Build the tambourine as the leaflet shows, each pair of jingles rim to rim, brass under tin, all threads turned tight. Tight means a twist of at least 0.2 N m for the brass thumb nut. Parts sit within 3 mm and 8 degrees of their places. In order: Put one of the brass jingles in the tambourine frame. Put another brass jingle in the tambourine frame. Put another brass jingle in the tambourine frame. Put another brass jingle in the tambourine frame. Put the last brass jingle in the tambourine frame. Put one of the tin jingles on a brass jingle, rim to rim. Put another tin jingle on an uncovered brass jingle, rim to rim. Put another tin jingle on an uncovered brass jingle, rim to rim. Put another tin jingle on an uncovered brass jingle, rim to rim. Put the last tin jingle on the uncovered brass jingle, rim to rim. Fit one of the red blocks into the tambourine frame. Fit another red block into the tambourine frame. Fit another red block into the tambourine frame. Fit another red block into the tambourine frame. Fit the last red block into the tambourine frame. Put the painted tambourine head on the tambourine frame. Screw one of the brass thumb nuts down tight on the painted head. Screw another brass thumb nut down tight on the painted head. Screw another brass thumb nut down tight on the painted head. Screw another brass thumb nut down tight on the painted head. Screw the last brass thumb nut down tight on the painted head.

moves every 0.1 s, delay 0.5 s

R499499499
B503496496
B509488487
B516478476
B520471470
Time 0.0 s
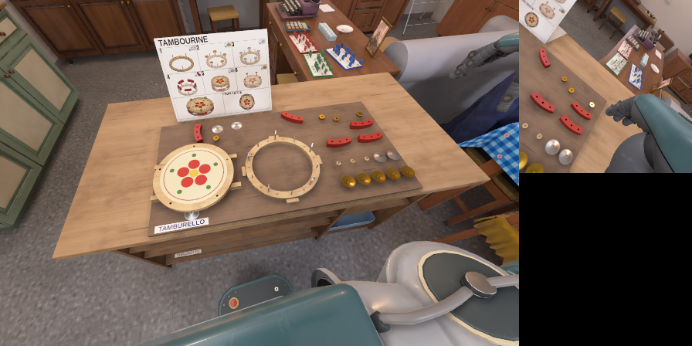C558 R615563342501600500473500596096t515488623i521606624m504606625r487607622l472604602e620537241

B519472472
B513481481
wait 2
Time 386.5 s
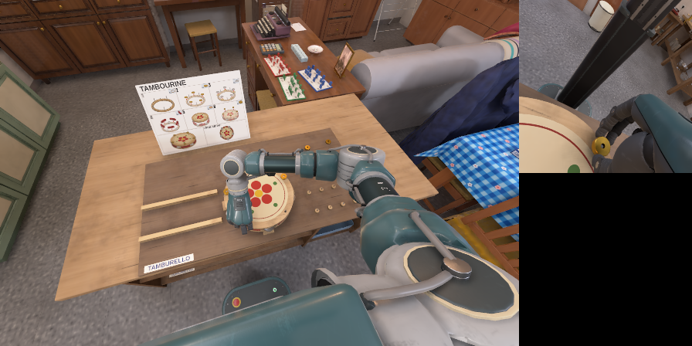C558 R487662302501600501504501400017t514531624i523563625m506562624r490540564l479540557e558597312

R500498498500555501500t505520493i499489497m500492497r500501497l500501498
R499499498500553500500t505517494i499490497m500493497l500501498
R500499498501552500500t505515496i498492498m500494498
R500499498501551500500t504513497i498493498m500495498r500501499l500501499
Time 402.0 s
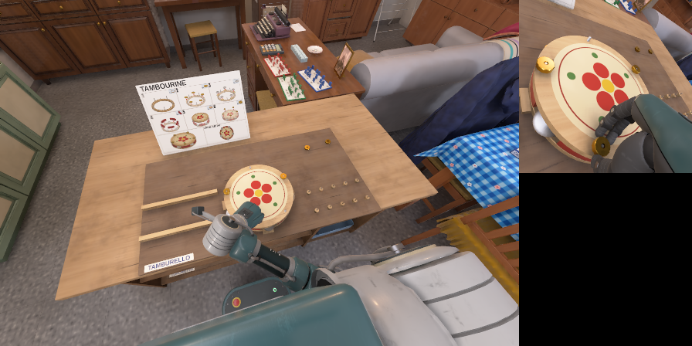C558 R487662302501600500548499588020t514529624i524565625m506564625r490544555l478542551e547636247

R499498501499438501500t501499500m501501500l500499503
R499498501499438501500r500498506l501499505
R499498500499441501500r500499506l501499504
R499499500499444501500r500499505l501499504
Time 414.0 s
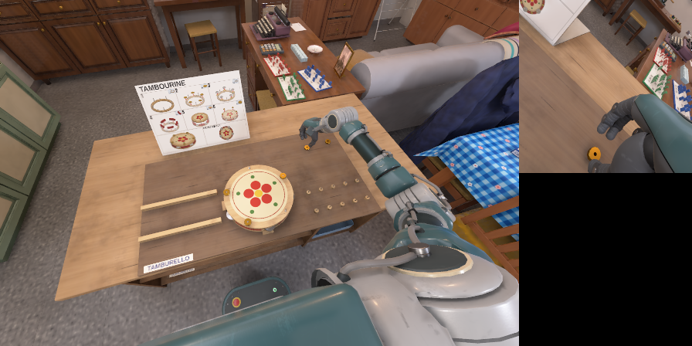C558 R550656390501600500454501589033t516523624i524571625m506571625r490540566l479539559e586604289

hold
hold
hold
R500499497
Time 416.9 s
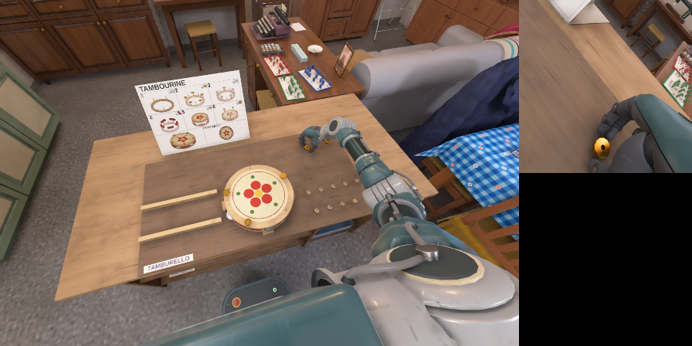C558 R553674394501600500443500582033t516523624i524571625m506571625r490540566l479539559e575606296

R499494499t503531488i498483495m499484494r500500497l501500497
R499489499t504534484i498483493m499484492l501501497
R500482498500495499500t503532486i497483494m500484493r500500497l501501497
R499474498500487500500t501524491i497486496m500487495r500500497
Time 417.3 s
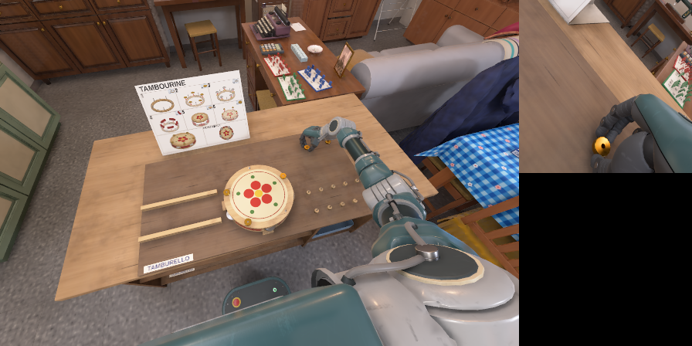C558 R553674394501600500443501582022t515529624i524566625m506566625r490540566l479539559e576606296

R495463496500474500500t500517494i498490497m501490496r500500497l500500498
R487456493500462500500t500517494m500491497r500500497l500500498
R472464484500456500500t500516495i498491497l500500498
R457478477500454500500t500516495m500492497r500501498l500501498
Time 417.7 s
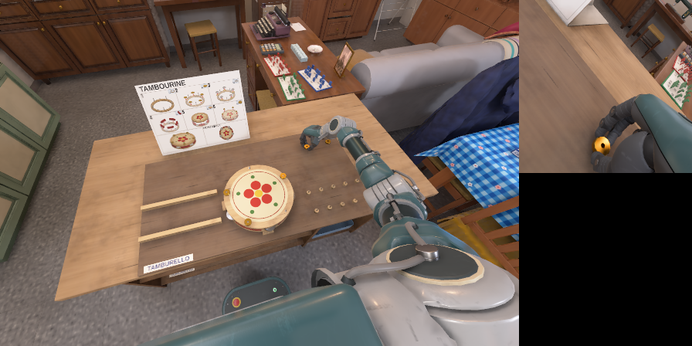C558 R553672394501600500443501582015t516533623i524563625m505562624r490540563l479539557e576605296

R448492471499454500500t500515495i498492497
R446496470499454500500t500514496i499493498r499501498l500501499
R446499469499455500500r499501499l500501499
R446499470499455500500t500515495
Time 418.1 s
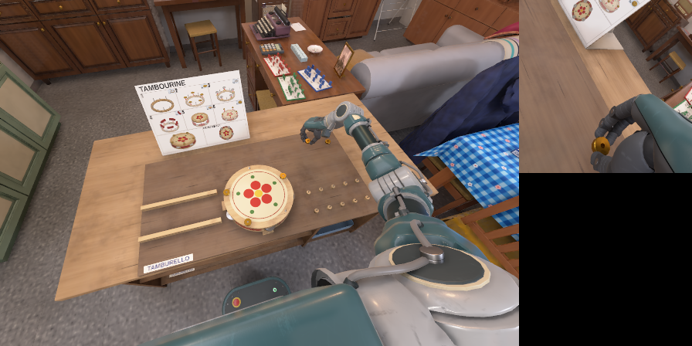C558 R551660393502600500420501560016t516532624i524563625m506563625r491540559l479540554e577600300

R446499470499454500500r500502499
R445499470499454500500t500514496m500493497
R445500469499455500500
R447500470499455500500
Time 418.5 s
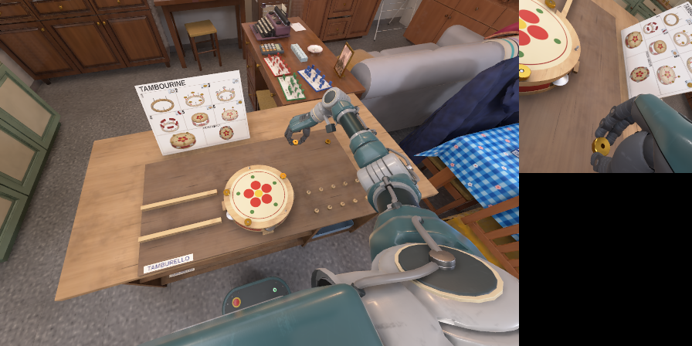C558 R530654381502600501400502494016t516531624i524563625m506563625r490541557l478541552e567598307

R451500472499455500500
R457500475500457500500
R468502481500467500500e462489507
R480504487500478500500e474490505
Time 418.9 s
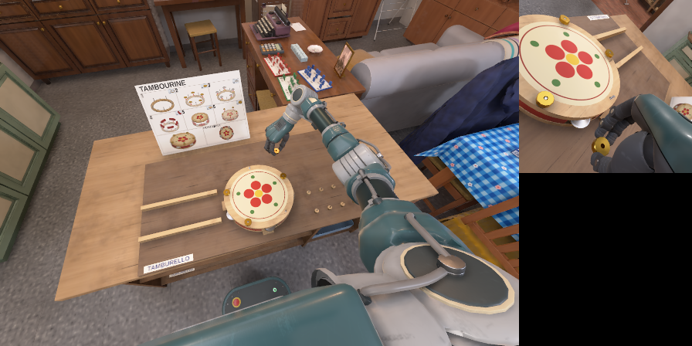C558 R512654372501600501418501443016t516532624i524563625m506563625r490543556l478542551e555597312

R491503494500490500500e485492504
Rt499511496i498494498m501494497
R499499498500500500500t499508497i498495498m501495498
Rt499509497
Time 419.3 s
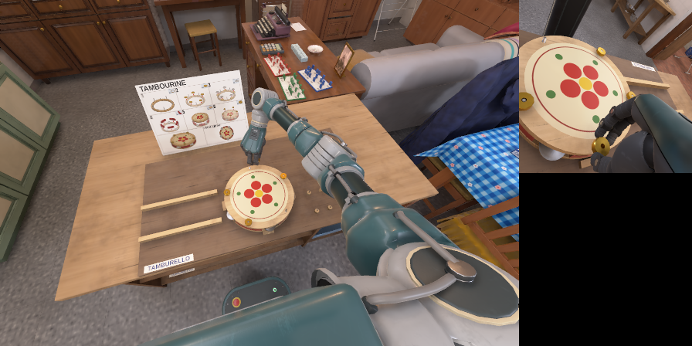C558 R493654361501600500466501406016t516532624i524563625m506563625r490543556l478542551e537595316

Rt500513496i499494498m500494498
Rt501516495i499493498m500493497
Rt501517495i499492498m500492497
R499500498i498492498
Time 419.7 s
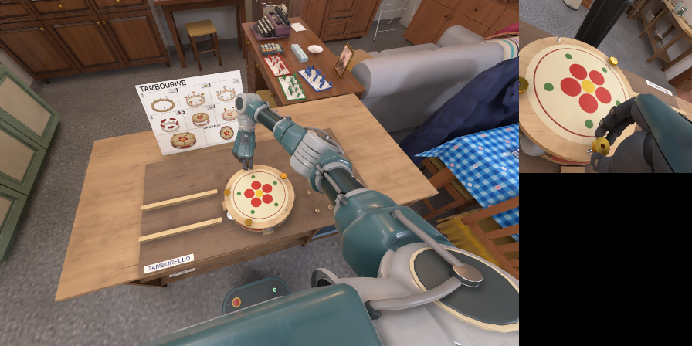C558 R488656358501600500486501401017t515531624i524563625m506563625r490543556l478542551e531592317

hold
hold
Rt501515496
hold
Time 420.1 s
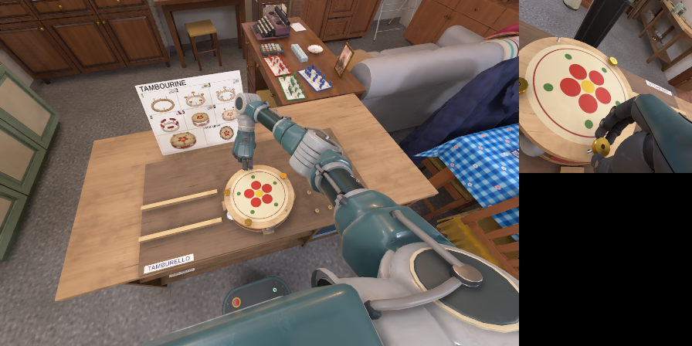C558 R488656358501600500486501401017t515531624i524563625m506563625r490543556l478542551e531592317

Rt501514496i498493498m500493497
R500500499t501513496
R500501500t501512496i499494498
R500502500t501511497m500494498
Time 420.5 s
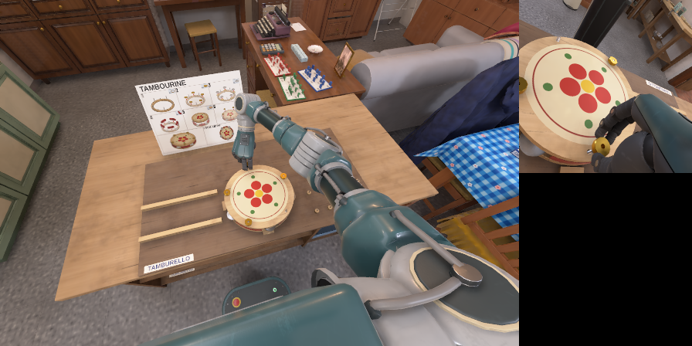C558 R488656358501600500485500401017t515531624i524563625m506563625r490543556l478542551e531592317

R500503499
R500503498t501512497
R500503498
R500504498
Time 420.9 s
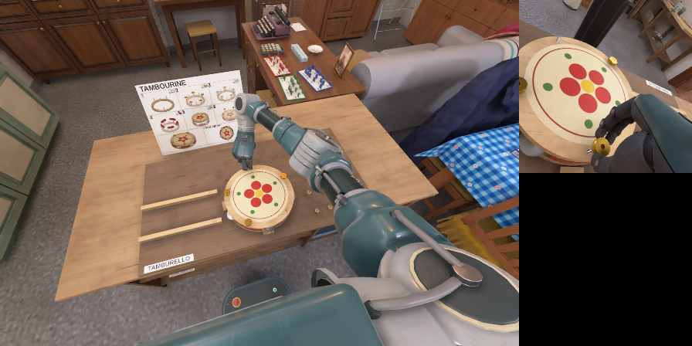C558 R488656358501600500485500401017t515531624i523563625m506563625r490543556l478542551e531592317

R500505498
R499505498
R499505498
R499504498
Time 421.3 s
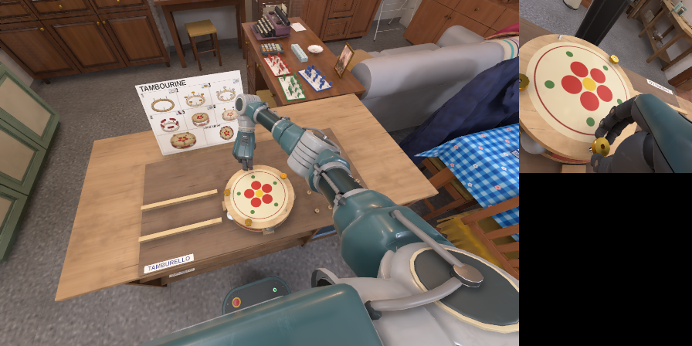C558 R488657358501600500485500401017t515531624i524563625m506563625r490543556l478542551e529592317

hold
hold
R500499498500506500500
R500499499500513500500t500510497i498496499m500495498
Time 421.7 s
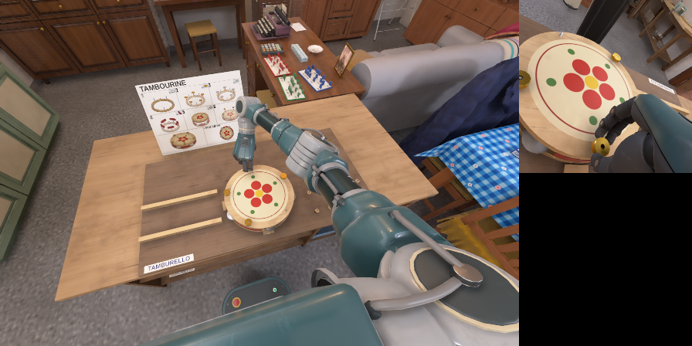C558 R488660358501600500485500401017t515531624i524563625m506563625r490543556l478542551e528592317

R501498499500524500500t500509497
R501498498501535500500i499496499
R501498498501548500500t501508498
R501498498500557500500t502511497i499494498m500494498
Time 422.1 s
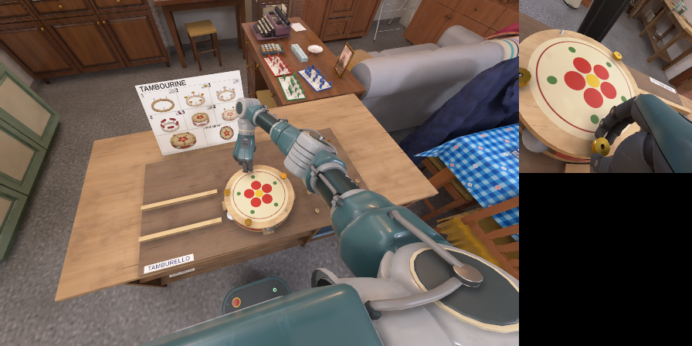C558 R488661359501600500485500401017t516531624i524563625m506563625r490543556l478542551e528593317

R500498498500561500500t502514496i498492498m500493497
R500498498501562500500t502516495m500492497e550526465
R499498498501561501500
R499498498501561501500
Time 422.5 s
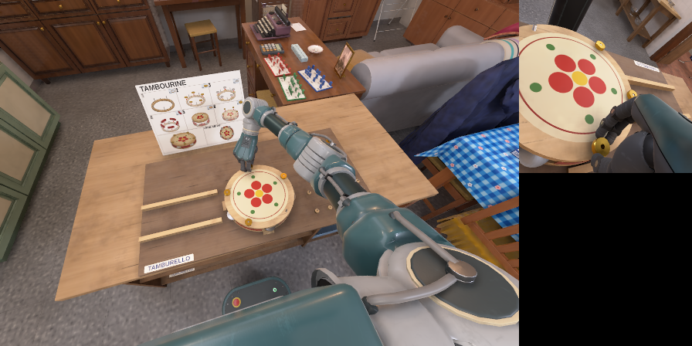C558 R488661358501600500457501410018t515531624i523564625m506563625r490543556l478542551e536597315

R499499498501559501500t503514496
R499499498501558500500e509522467
R499499497501558500500t503513496i499493498
R498499497501560500500m500493497
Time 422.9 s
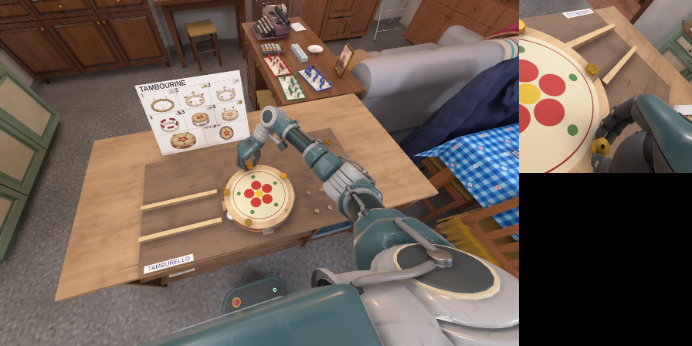C558 R488661358502600500402502478017t514531624i523563625m506563625r490543556l478542551e560610300

R498499498501562499500t503512496
R498499498500563499500t503511497
R497499497500563499500e441519484
R497499497500562499500t502512496e453504506
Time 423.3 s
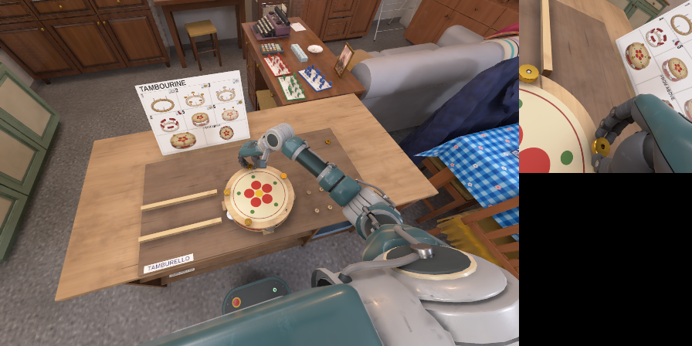C558 R488660358501600500412501547017t515531624i523563626m506563625r490543556l478542551e566616290

R497500497500562498500e459493522
R499500499500563498500
R499499499500555498500t501513496i498491497m499492497e447491514
R499500498500542498500t501516495i498491497
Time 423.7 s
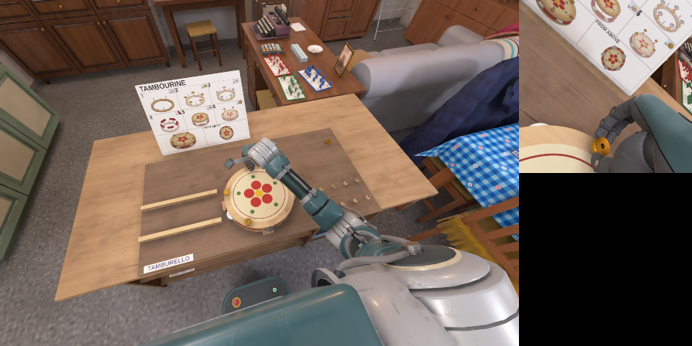C558 R488660358500600500475501597017t516531624i524563626m507564625r490543556l478542551e553628278

R500500498500525499500t501516495m500492497
R500499498500511499500
hold
Rt500517495i498490497
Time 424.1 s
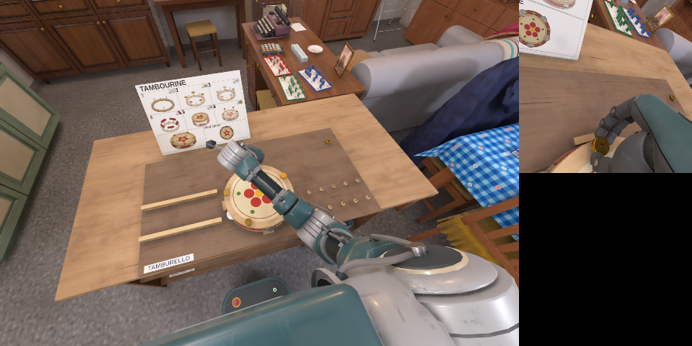C558 R488660358500600500557500582017t517531624i524563626m507563625r490543556l478542551e535628282

hold
R499500498t500511497i499494498m500495498
R499501499500499500500t500503499i500499499m500499499
R499501499500496500500t500499500i500501500m500501500
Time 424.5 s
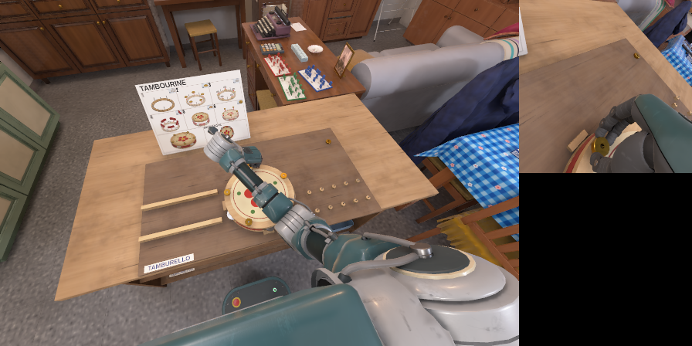C558 R488660358501600500585499553017t517531624i524563625m506562625r490543556l478542551e523625284

R499501499500491500500t500498500i500501500m500501500
R499501499500484500500t500498500i500502500m500502500
R499500499500472500500t500498500i500502500m500503500
R499499499500460500500t500497500i499504500m500504500e543505496
R500498498500449500500m500503500
R501499498500443500500t499498500i500502500r500498503l500499503
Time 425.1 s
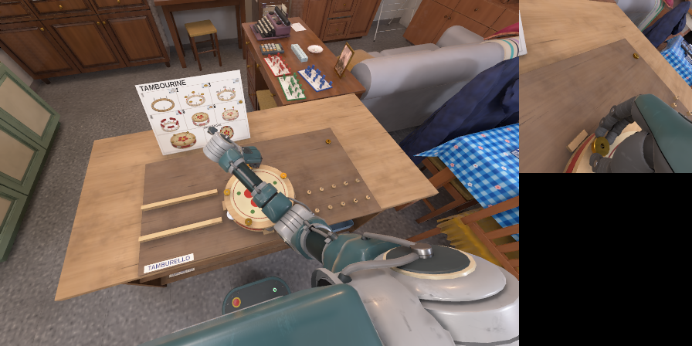C558 R488660358501600500584499554019t517530624i524564625m506563625r490543556l478542551e523625284

R500499499500439500500m500501500r500497504e565488505
R500498500500438501500t499499500r500500505l501498506
R499498500499438501500t499499500r500499504
R499497500499440501500r500500502l500500503
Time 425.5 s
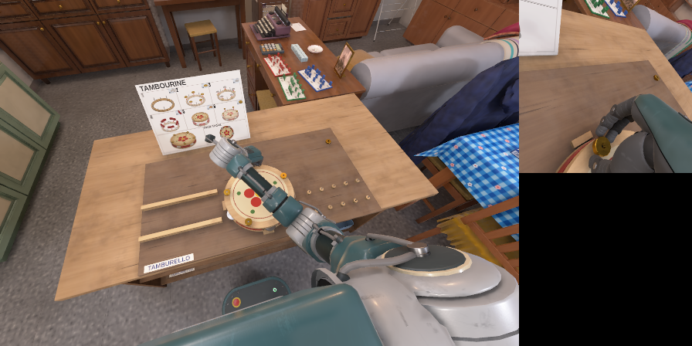C558 R488661359501600500560499580025t517527624i524567625m506567625r490543556l478542551e533627283

R499497500500444501500r500500502l500500502
R499498500500447502500r500500502l500500502
R499499499499449502500r500500502
R499498499499449501500r500500502
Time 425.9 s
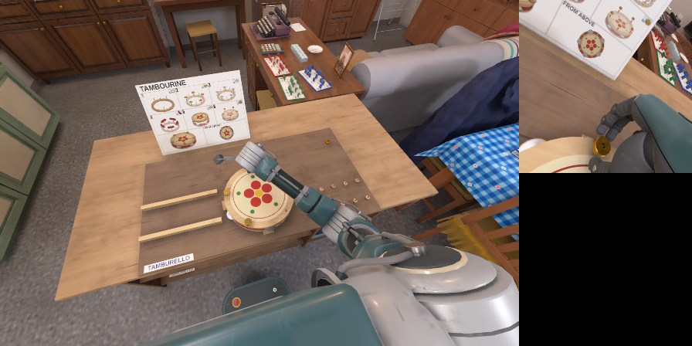C558 R487661359502600500484500599029t516525624i524569625m506569625r490541560l478540555e557623285

R499498499499448501500
R499498499499445501500
R499499499499442501500r500499501
R499498499500440501500
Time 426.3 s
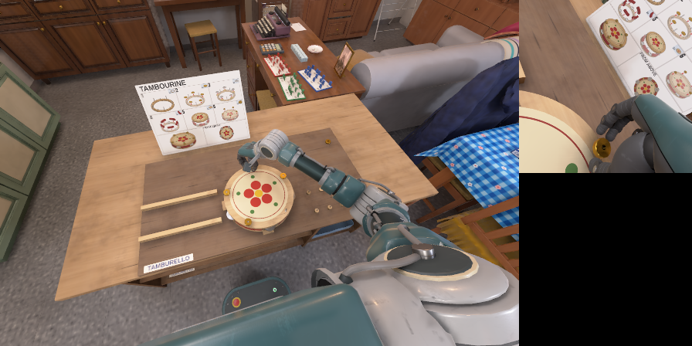C558 R487661358502600501419501558029t515525624i524569625m506569625r490541564l478540559e570611294

R499498499499438501500
R500498499499438500500e436470530
R499498499499442499500
R500498500500454499500
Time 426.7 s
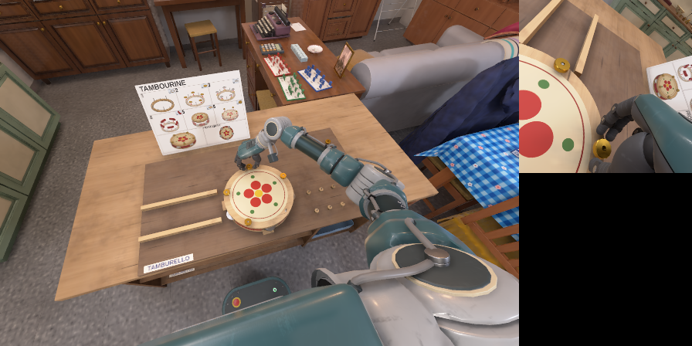C558 R487661358502600501400502490029t515525624i524569625m506569625r490541565l478540559e565604304

R500499498500468499500
R501499498500484499500
R500499498500494499500
hold
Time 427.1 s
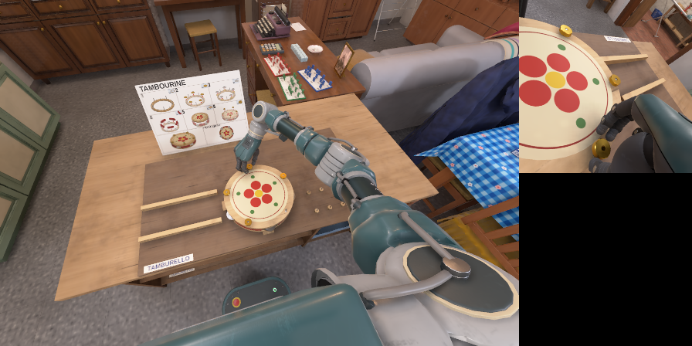C558 R487661358500600500440500420029t515525624i524569625m506569625r490540566l478540559e544596315

hold
R500499499500501500500t500501500i500499500m500499500
Rt500504500i500495500m500496500
R500499498500502500500
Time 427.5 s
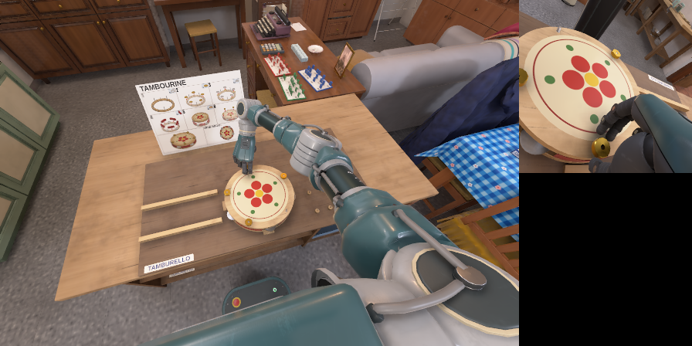C558 R488661358500600500484501401029t515525624i524569625m506569625r490540566l478540559e530590318

Rt500504500i500495500m500496500
R500499498500505500500t500503500i500496500m500496500
R500498498500510500500t500505499i499498499m500498499
R500498498500521500500t501518494i498492497m499493497r500500498l500500498
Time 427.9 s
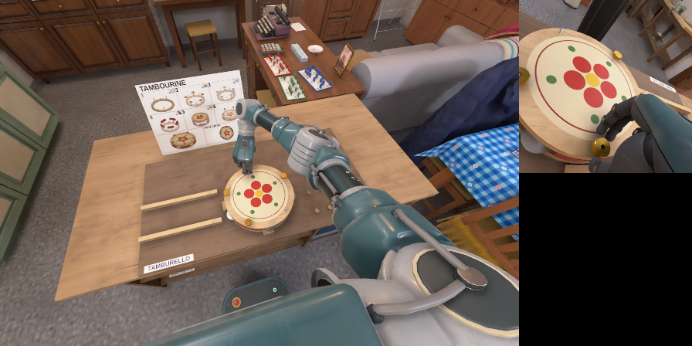C558 R488661358501600500485500401029t515525624i524569625m506569625r490540566l478540559e529590318

R500498498501532500500t503530488i498486495m499487494r500500497
R500497498501546500500r500500497l501500497e551515490
R500497498500555500500t504527489i498486495m500487495r500500497
R499497498500561500500t504525490m500488495r500500497l501501498
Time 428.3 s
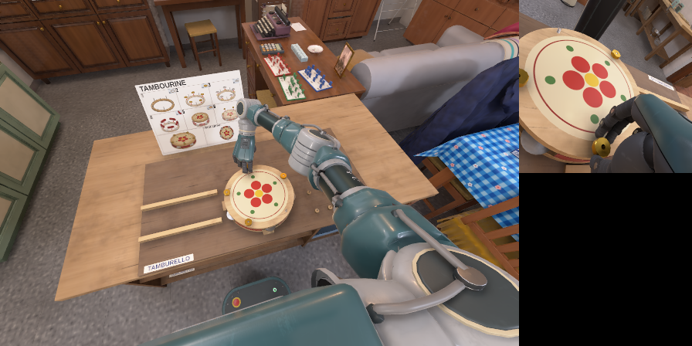C558 R488661358501600500482500402020t515528624i524563625m506564625r490540566l478540559e530590318

R498498498500562500500t505523491i497488496m500489495r500500497l500501498
R498497498501559501500t504520493i497490497m500490496r500500497l500500498
R499498498501555501500t504517494i498491497m500492497r500500497l500500498
R499498498501552500500t503516495i498491497m500493497l500501498e528511475
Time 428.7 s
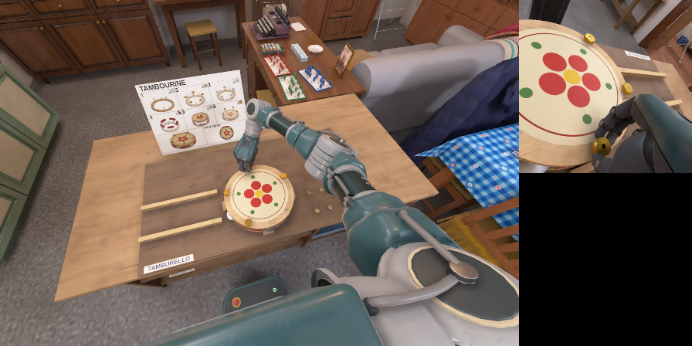C558 R488661358501600501444501417015t514532623i524562625m506563624r490540564l479540557e543595316

R499498499501550500500t503514496i498492498m500493498r500501498l500501498
R499498498501549500500t503512497i498493498m500494498l500501498
R499499498501550500500r500501499
R499499498501551500500t503512497r499501499e485529478
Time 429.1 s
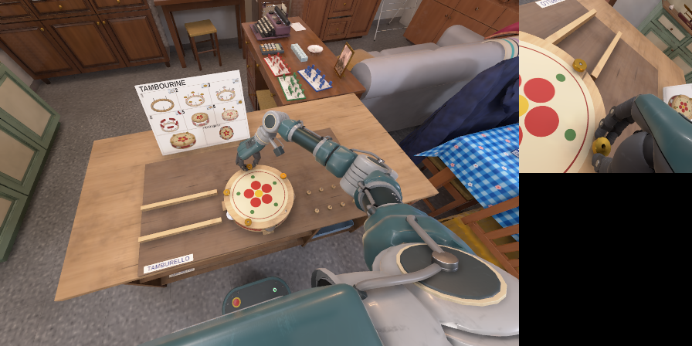C558 R487661358502600500401502485016t514531624i524562625m506563624r490540560l479540554e565602306

R498499498501554499500t503511497i499493498r499501499
R498499498501558499500t503510497r500502499
R497499498501562499500i499493498m500494498
R498499498501563499500m500495498
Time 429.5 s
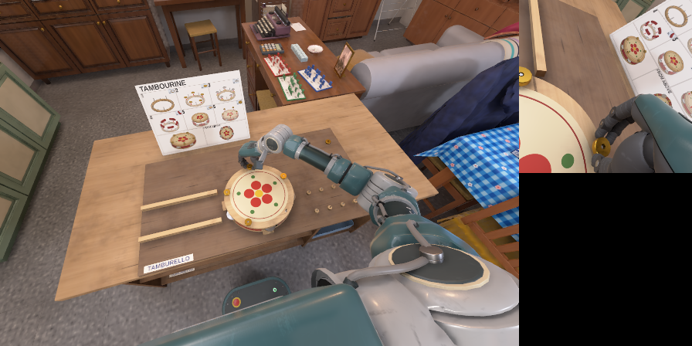C558 R488661358501600500415501552017t514531624i524563625m506563625r490540557l478541552e573606297

R498499498500563498500e433514497
R498499498500563498500t502511497m500494498
R498500498500556498500i498492498
R498500498500544499500t502512496m500494497
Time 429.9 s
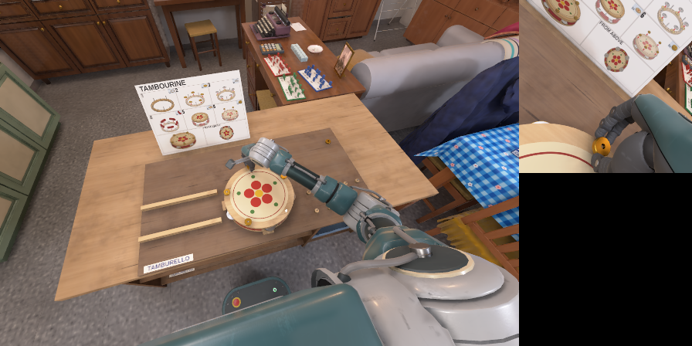C558 R488661359500600500472500596017t515531624i524563625m506563625r490542556l478542551e564618288

R499500498500527499500
R499500498500513499500
Rt502513496i499492497
Rt502515496i499491497m500493498
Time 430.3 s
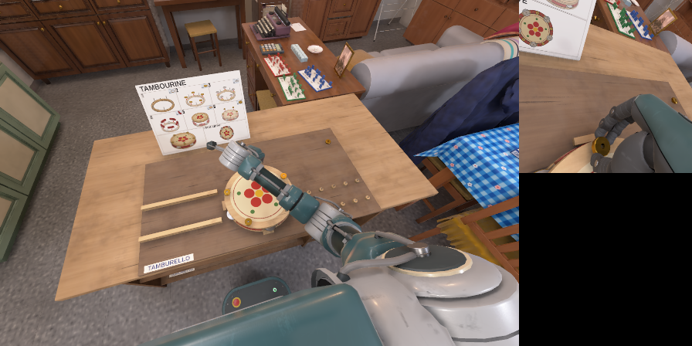C558 R488661359500600500554500584017t516531624i524563625m506563625r490543556l478542551e539625286

hold
Rt501511497i498493498m500495498
R499499499500498500500t500503499i499498499m500499499
R499499499500496500500t500499500i500501500m500501500
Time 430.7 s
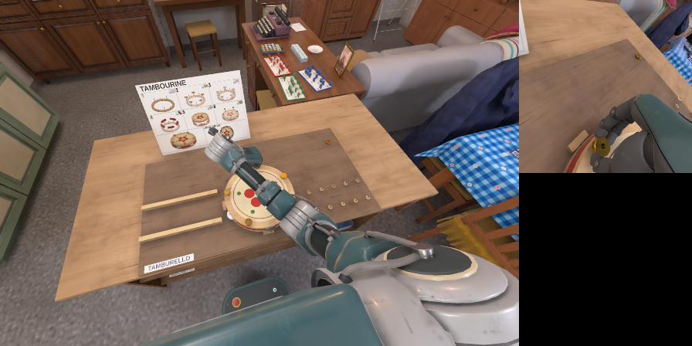C558 R488661358500600501584499554017t516531624i524563626m506563624r490543556l478542551e526624286

R500499499500492500500t500498500i500501500m500501500e510500502
R500499498500486500500t500498500i500502500m500502500
R499499498500474500500t500497500i500502500m500502500
R499499498500462500500t500497500i500503500m500503500
R500499499500450500500m500503500e554500499
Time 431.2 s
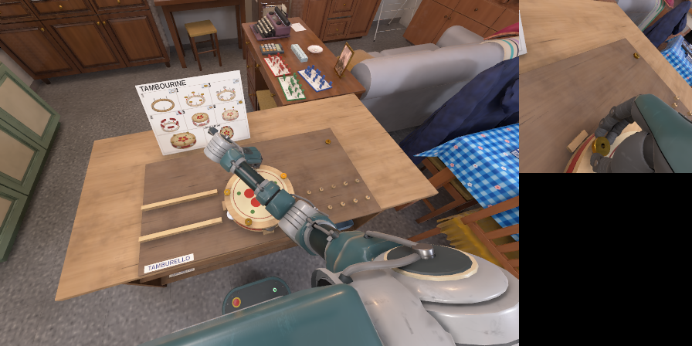C558 R488661358501600500584499554018t516531624i524563625m506563625r490543556l478542551e526624287

R501499499500443500500i500502500m500501500
R501499500500440500500i500502500m500501500r500497503l500499501
R499498500500439501500t499499500r500498506l500498505e560477510
R499498500500439501500i499501500m500501500l500499504
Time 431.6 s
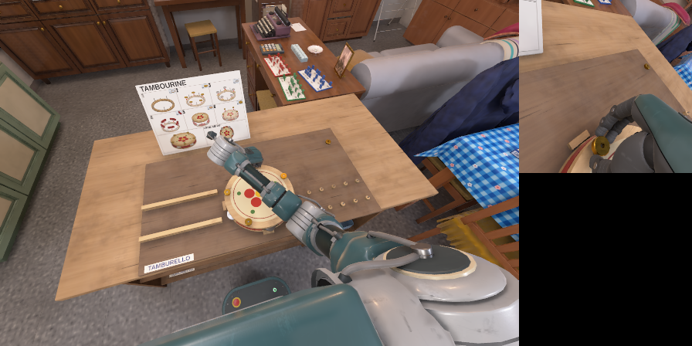C558 R488661358501600500567499574024t516527624i524566625m506566625r490543556l478542551e536626286

R499497500500440501500t499499500r500500503l500499503
R499498500499444501500r500500502l501498503
R499498500499448502500r500500502l501499503
R499498499499451502500r500500502
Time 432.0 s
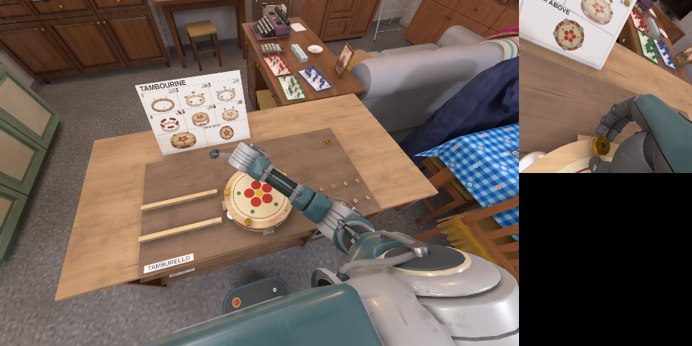C558 R488661359502600500496500600028t516526624i524569625m506568625r491541558l478541552e560621288

R500498499500451501500r500500502l500500502
R499498500500451501500r500500502
R499499500499448501500l500500501
R499499499499445501500
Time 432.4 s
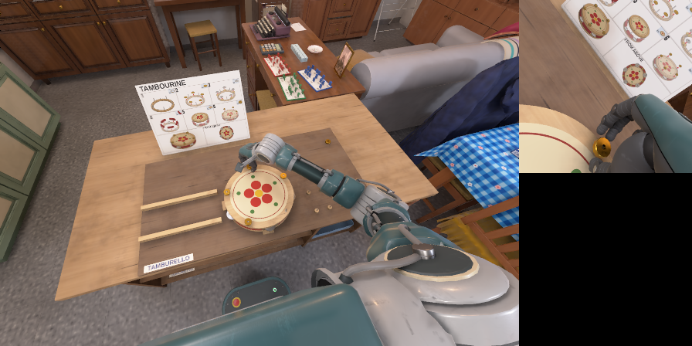C558 R487661359502600500432501573029t515525624i523569625m506569625r490540562l478539556e571611294

R500498499499442501500
R500498499500440500500
R499498499500439500500e437475529
R499499499499440500500
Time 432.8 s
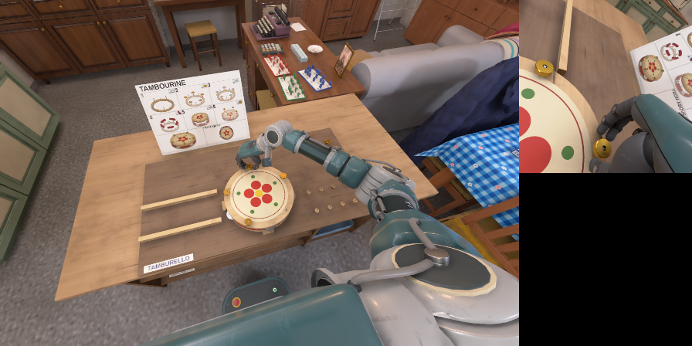C558 R487661358502600501401502514029t515525624i523570625m506569625r490540565l479538559e570602303

R500499500499449499500
R500499498499462499500
R500499498500478499500
hold
